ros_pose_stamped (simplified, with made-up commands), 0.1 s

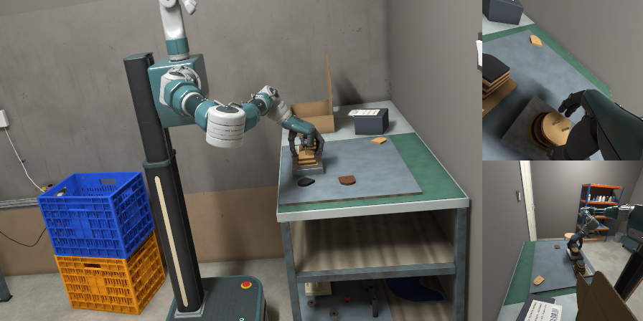R 444 -128 924, 2 -1 -100, 100 0 2, 58, tips 15 10 125, 24 83 126, 6 83 125, -10 40 62, -22 41 55. Camera 442 -1578 1458, -14 93 -35, 98 9 -15
pose: {position: {x: 0.4443, y: -0.1285, z: 0.9235}, orientation: {x: 0.708, y: 0.706, z: 0.002, w: 0.009}}
gripper: {position: 0.0578}
thumb: {thumb_x: 0.0154, thumb_y: 0.0103, thumb_z: 0.1248}
index: {index_x: 0.0239, index_y: 0.0832, index_z: 0.1256}
middle: {middle_x: 0.0062, middle_y: 0.0830, middle_z: 0.1254}
ring: {ring_x: -0.0096, ring_y: 0.0397, ring_z: 0.0623}
little: {little_x: -0.0218, little_y: 0.0407, little_z: 0.0555}

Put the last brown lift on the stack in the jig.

pose: {position: {x: 0.4444, y: -0.1275, z: 0.9330}, orientation: {x: 0.708, y: 0.706, z: 0.003, w: 0.009}}
gripper: {position: 0.0582}
thumb: {thumb_x: 0.0155, thumb_y: 0.0107, thumb_z: 0.1248}
index: {index_x: 0.0240, index_y: 0.0831, index_z: 0.1256}
middle: {middle_x: 0.0061, middle_y: 0.0829, middle_z: 0.1255}
ring: {ring_x: -0.0097, ring_y: 0.0404, ring_z: 0.0642}
little: {little_x: -0.0218, little_y: 0.0404, little_z: 0.0573}
